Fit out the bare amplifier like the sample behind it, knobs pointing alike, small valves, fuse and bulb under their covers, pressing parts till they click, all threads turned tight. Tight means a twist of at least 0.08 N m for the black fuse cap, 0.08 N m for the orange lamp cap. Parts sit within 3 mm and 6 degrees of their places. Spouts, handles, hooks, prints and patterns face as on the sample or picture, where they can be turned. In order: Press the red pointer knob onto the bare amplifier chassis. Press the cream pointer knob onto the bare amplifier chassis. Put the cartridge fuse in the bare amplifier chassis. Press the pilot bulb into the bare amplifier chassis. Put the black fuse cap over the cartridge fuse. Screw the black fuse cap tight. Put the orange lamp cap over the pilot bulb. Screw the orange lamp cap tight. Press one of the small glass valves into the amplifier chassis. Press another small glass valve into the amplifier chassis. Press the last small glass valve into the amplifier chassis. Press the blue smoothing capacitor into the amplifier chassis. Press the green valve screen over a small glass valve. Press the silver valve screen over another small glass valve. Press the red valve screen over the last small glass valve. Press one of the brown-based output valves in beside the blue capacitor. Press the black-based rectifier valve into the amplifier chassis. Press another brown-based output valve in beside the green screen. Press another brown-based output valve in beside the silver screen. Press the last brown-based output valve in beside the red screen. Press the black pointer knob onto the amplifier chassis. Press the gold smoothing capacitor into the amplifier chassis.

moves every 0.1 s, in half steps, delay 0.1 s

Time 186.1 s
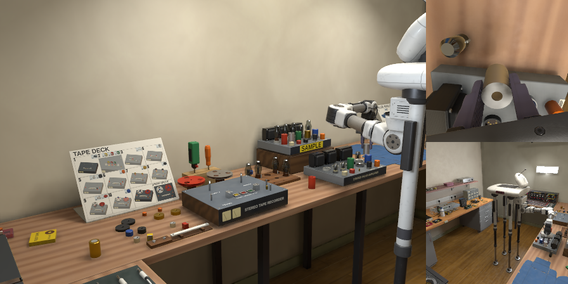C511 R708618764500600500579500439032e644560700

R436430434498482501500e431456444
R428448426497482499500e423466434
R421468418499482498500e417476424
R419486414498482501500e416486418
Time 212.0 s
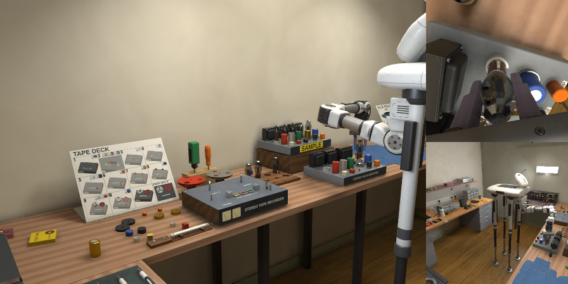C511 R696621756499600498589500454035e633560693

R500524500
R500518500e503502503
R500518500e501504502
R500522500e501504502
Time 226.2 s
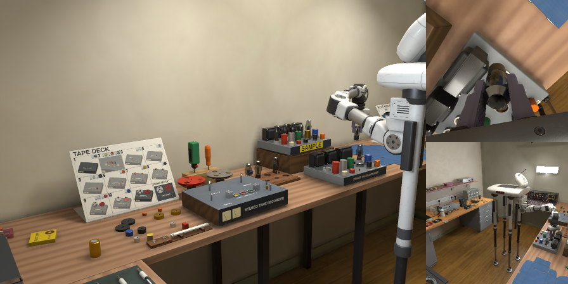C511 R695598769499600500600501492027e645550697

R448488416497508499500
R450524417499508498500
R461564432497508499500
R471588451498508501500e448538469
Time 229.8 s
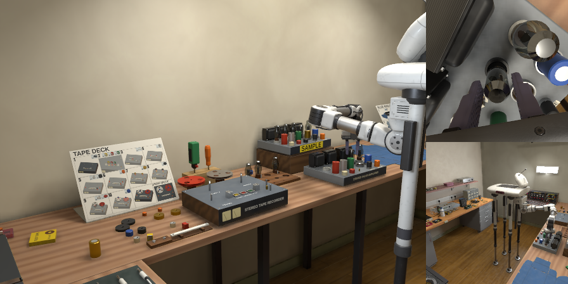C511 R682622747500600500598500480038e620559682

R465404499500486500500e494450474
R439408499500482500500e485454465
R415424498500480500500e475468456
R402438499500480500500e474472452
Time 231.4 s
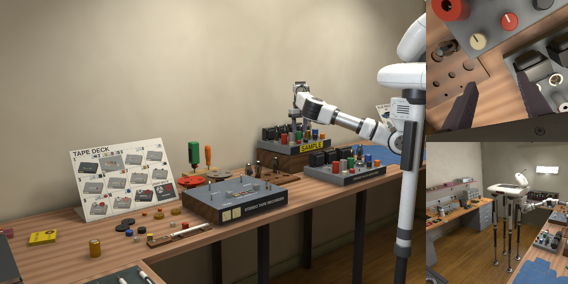C511 R609593746500600500595500532051e606549657

R398554499500478500500e493532503
R407566500499478503500
R426578498499480503500
R445584499501482502500
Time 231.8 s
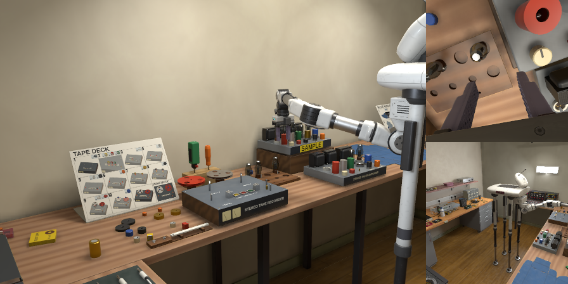C511 R588603746501600499589500545051e605555658

R470576500500486500500
R485558500500490500500e496524500
R496532502501494502500
hold
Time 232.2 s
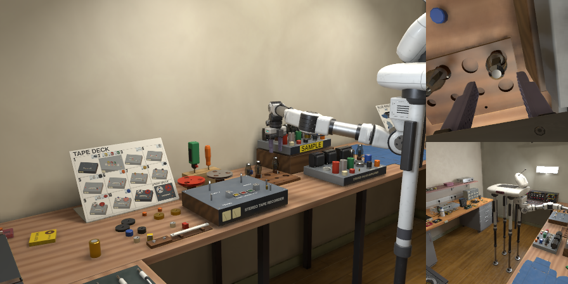C511 R580618746501600499584500554051e603563659

hold
hold
R502522499
R502546499
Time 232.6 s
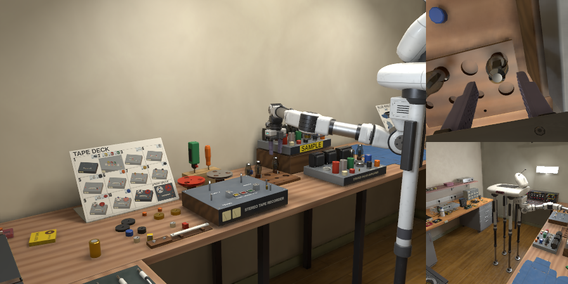C511 R580620746500600499584501555051e603563659

R500572500
R501576502
R500568500e497532499
R500548500e499518503
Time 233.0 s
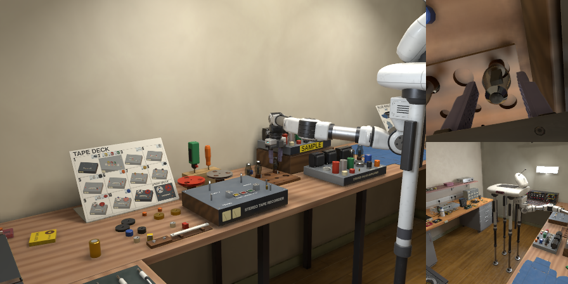C511 R581633746500600499584500555051e602570658

R497524499
R500508500
hold
hold
R500500500
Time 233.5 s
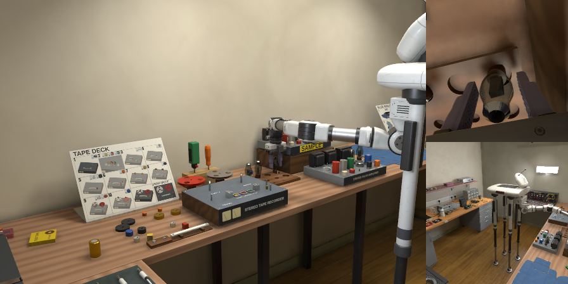C511 R580638745500600499584500555051e602572658

R500500500500500500460
R500500500500500500460
R500500500500500500460
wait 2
R500500500500500500462
hold
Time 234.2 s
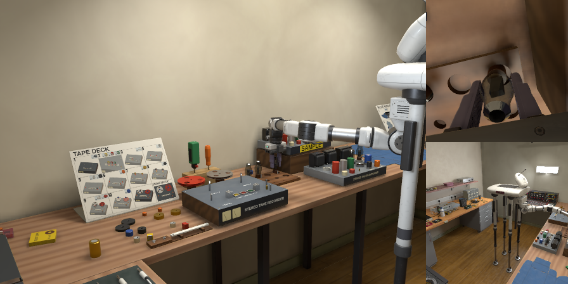C511 R580638745500600499584500555036e602572658

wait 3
R500482500
R500460500
R500430500
R504412500
R513396499500502500500e506446500
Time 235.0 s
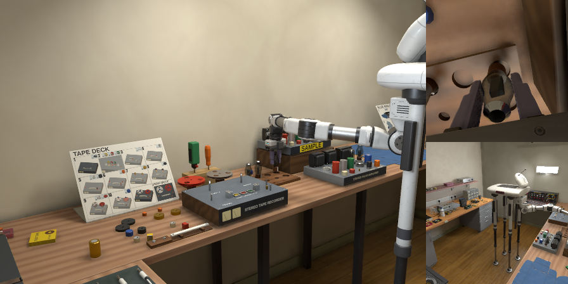C511 R580631745500600499584501555036e602569658

R525392498e508440499
R538392497e510440494
R550398496499502498500e510446494
R565408495499504498500e510450492
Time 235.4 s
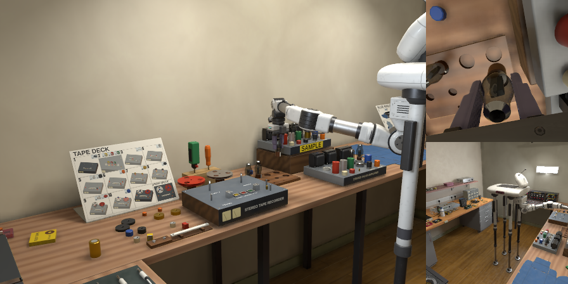C511 R585610745500600500584501554036e604558657

R577416492e509454490
R588428492e510460492
R595436493500502500500e510462494
R603450492e511466495
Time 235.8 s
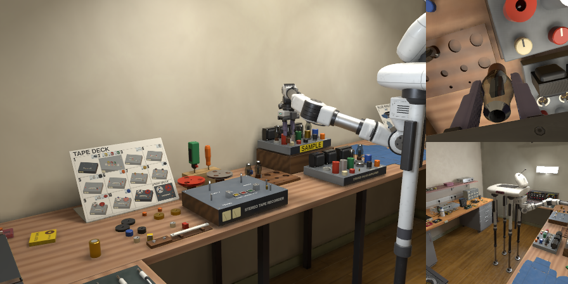C511 R599593744500600500585500553036e605549655

R607462492500502500500e512470497
R611474491e512476502
R614484492499502498500e511480506
R614498492499504498500e511486511
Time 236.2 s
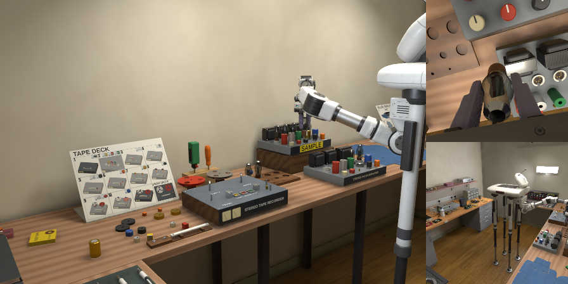C511 R620585742499600500586501552036e608543655

R614510492
R611524491
R606536491500502500500
R601552493e511508528
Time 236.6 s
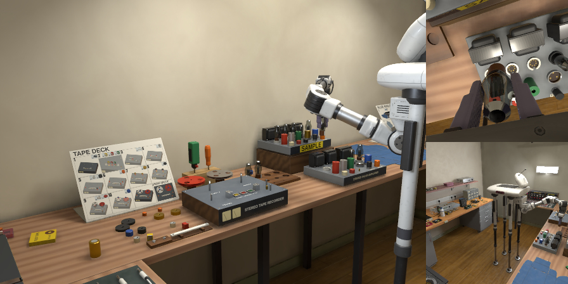C511 R642586740500600500586501550036e610541658

R590566493500502500500e506530534
R578580494499502498500e499556539
R566590497e497560536
R547596498500502500500
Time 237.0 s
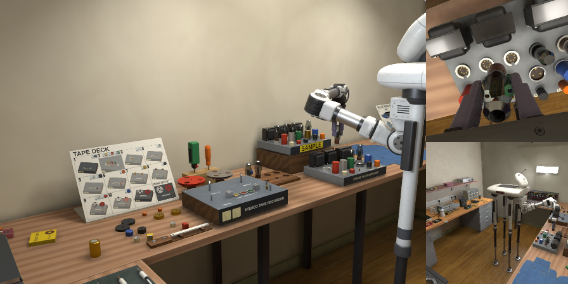C511 R661598739499600499587501549036e611547664

R533592497
R516576498500502500500
R508558499
R502532499
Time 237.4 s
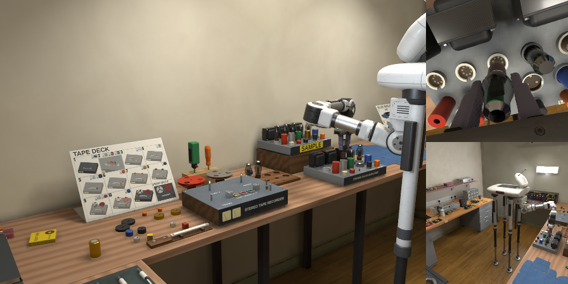C511 R669616738499600499588501548036e611556669

hold
hold
hold
hold
R498508501500502500500e499496498
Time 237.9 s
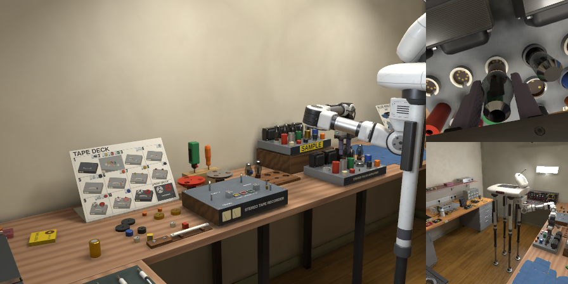C511 R669620738500600499588501548036e611558670

R497516499
R497520499
R500520500
R501520502
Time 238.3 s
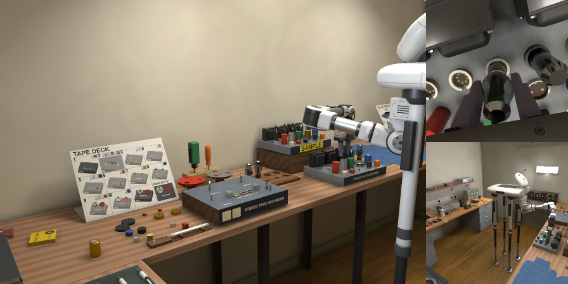C511 R669623738500600499588501547036e610559670

R500520500500500500500
R500524500
R500528500
hold
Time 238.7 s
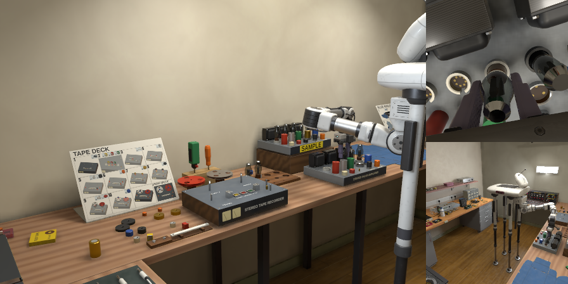C511 R669626738500600500588500547036e610560670

hold
R500508500
R500500500500500500511
hold
hold
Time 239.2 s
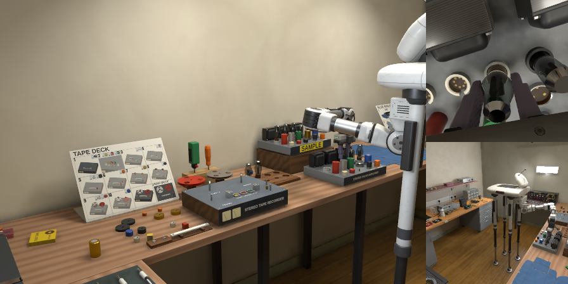C511 R669626738500600500588500547036e610561670

R500498500
hold
hold
hold
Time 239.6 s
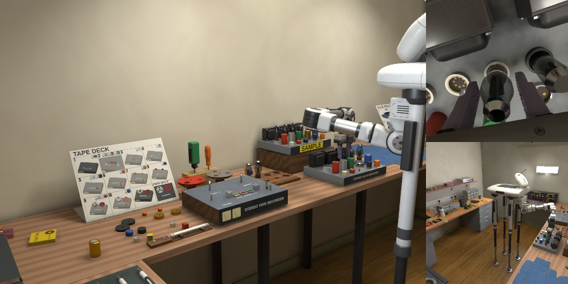C511 R669626738500600500588500547047e610561670

hold
R500480500
R500456500e502474495
R500424500e506458493
R496406500500500500504e507454491
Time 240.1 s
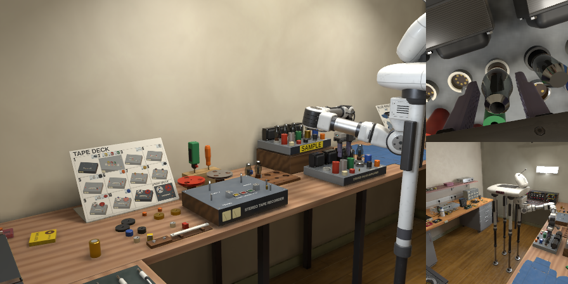C511 R669622738500600500588500547047e610559669

R478396498e503454481
R455400495499498498500e496458469
R423420493e484470455
R400448489500496500500e476486447
